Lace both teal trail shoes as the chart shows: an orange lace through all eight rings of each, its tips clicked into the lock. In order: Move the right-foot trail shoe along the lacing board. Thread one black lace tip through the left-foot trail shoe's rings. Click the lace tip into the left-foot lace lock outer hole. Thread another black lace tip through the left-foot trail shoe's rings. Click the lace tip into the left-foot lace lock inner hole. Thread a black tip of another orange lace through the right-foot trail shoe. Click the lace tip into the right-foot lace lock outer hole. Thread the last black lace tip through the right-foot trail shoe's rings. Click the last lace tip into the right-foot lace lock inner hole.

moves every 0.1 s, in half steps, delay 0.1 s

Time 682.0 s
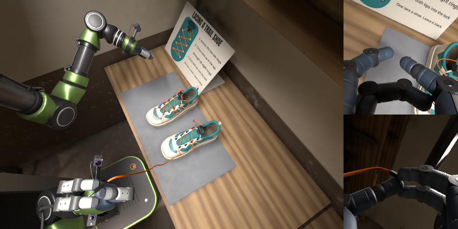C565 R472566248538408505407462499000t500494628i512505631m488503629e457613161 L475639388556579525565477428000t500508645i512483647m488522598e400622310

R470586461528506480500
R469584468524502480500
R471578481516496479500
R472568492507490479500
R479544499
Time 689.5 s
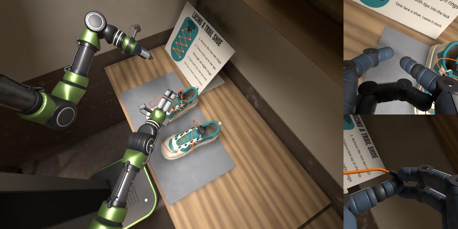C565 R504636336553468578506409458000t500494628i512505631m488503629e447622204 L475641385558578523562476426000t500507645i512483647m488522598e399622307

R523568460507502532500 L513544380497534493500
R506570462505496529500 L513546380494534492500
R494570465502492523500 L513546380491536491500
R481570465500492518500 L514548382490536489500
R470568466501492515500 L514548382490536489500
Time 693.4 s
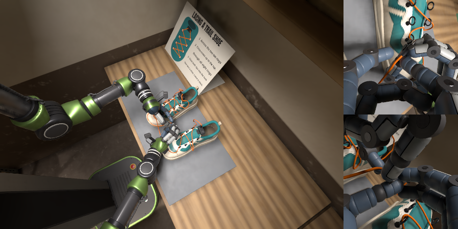C565 R504668315563482576534419453000t500494628i512505631m488503629e443622195 L497668317561565454501441419000t500508645i512483647m488522598e399622302

hold
Li500504500
hold
Li500505500
R499500498 Li500505499
Li500505499
Li500506499
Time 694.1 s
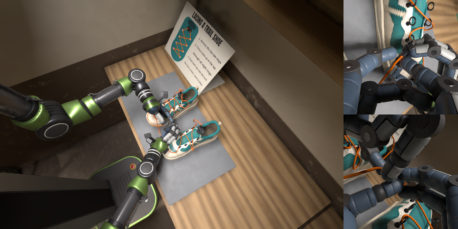C565 R504668315563482576534419453000t500494628i512505631m488503629e443622195 L497668317561565454501441419000t500508645i512487647m488522598e399622302

Li500505499
Li500505499
hold
Li500503499
hold
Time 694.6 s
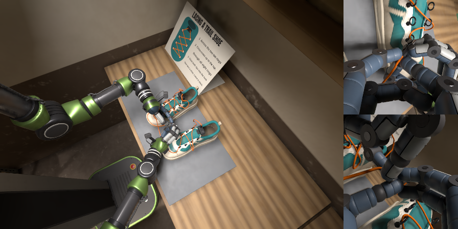C565 R504668315563482576534419453000t500494628i512505631m488503629e443622196 L497668317561565454501441419000t500508645i512493646m488522598e399622302

hold
Rt500503498i500496497m500499499
Rt500497500i500501498m500504500
Rt500491501i500508499m500510501
Rt500490502i500510500m500511502
Rt500490502i500509501
Rt500495501m500505501
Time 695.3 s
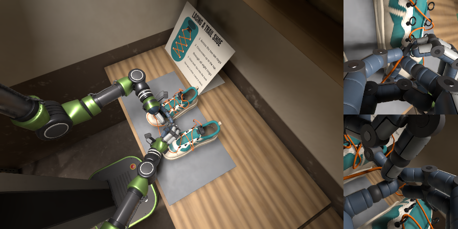C565 R504668315563482576534419453006t500487629i512511630m488510630e443622196 L497668317561565454501441419000t500508645i512494645m488522598e399622302

Rt500499500i500502500
hold
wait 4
R498498496
R495498489
R494500483
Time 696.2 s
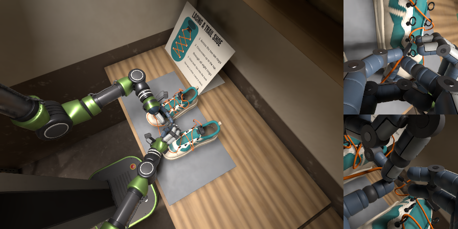C565 R504668314563482576534419453015t500484629i512516631m488515631e443622195 L497668317561565454501441419000t500508645i512494645m488522598e399622302

R494500478
R496500478
R499498476
R501498479
hold
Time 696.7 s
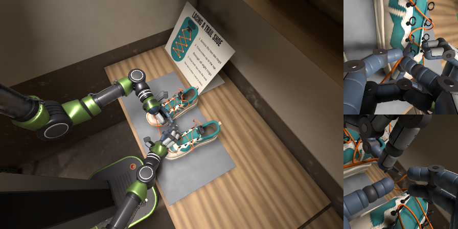C565 R504668310562482576534419453015t500484629i512516631m488515631e441622192 L497668317561565454501441419000t500508645i512494645m488522598e399622302

R499498494
hold
hold
R503500488502494513500 L496506497507504497500
R507502477501488526500 L494512496512508492500
R510502466499486538500 L490518494517510490500
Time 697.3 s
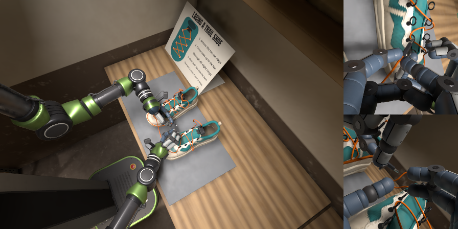C565 R504668309562484577538420453015t500484629i512516631m488515631e440622191 L497668317561565455500443418000t500508645i512494645m488522598e399622302

R512502465493486541500 L490520494516510488500
R512502465486488540500 L490520494516512488500
R512504465481490538500 L491522495516512488500
R511502468475494536500 L492520497517514490500
R509504469472496534500 L494520496517514490500
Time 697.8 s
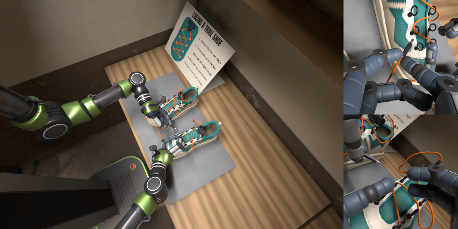C565 R507670301555511583565433465015t500484629i512516631m488515631e434621188 L495674316563565458487455412000t500508645i512494645m488522598e398622302

R508502472467498529500 L495518494516514488500
R508502476466500525500 L497516493514514489500
R507502481462502523500 L497514493514514489500
R506502484460504519500 L499512494513516489500
R505504487459504517500 L501512493513516489500
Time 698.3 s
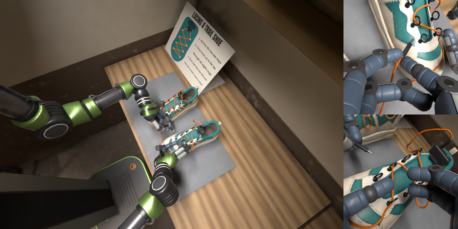C565 R508671296550542576578440482015t500484629i512516631m488515631e435621190 L495677315564564458474467409000t500508645i512494645m488522598e399622302

R503502488458506514500 L503510492513516489500
R500504491457506512500 L502508490513516489500
R498504496456508510500 L505506491512518488500
R496506502457508507500 L508504489512518488500
R495508507456508506500 L510502489510518489500
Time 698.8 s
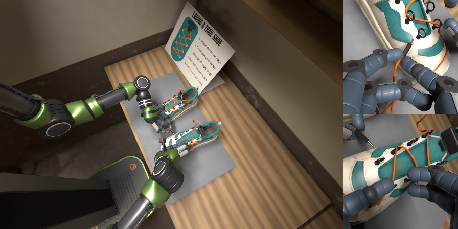C565 R509673294548565559582443495015t500484629i512516631m488515631e439622194 L496679314564563456462476411000t500508645i512494645m488522598e401622304

R492510511455508504500 L510502489510518489500
R493508512459508502500 L508502489508518489500
R494504510471506500500 L507500492507512492500
hold
hold
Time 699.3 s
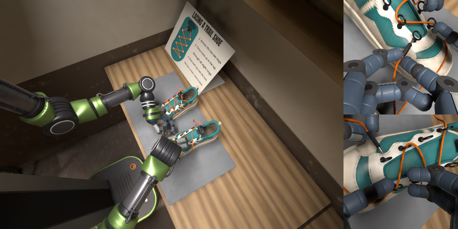C565 R508675296550579535583445507015t500484629i512516631m488515631e448622205 L498680312563561452450486415000t500508645i512494645m488522598e404622306

hold
hold
hold
hold
hold
L500500496497500499500
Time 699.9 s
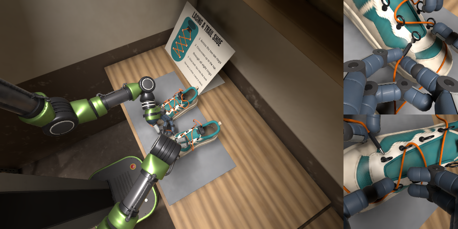C565 R508675296549580535583445507015t500484629i512516631m488515631e448622205 L498680312563561453450486415000t500508645i512494645m488522598e404622306

R496498497 L504500489492502497500
L506500486
R496500497 L508498485
R497500499 L507496483
L507496483497498499500
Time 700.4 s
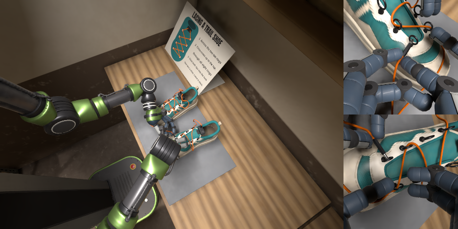C565 R508675296549580535583445507015t500484629i512516631m488515631e448622205 L499680310564559450449483416000t500508645i512494645m488522598e405622306

L506498484488496497500
R497500499 L504502485476492496500
R496500500 L503504488468490493500
L502504490467488491500
L501502493476492492500
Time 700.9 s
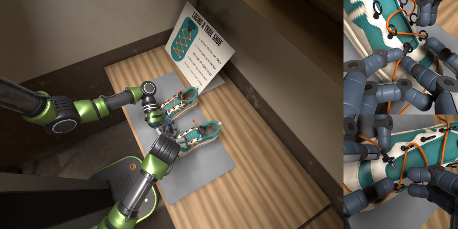C565 R507675296549580535583445507015t500484629i512516631m488515631e448622205 L501680306567550445452473416000t500508645i512494645m488522598e406622307

hold
hold
hold
hold
hold
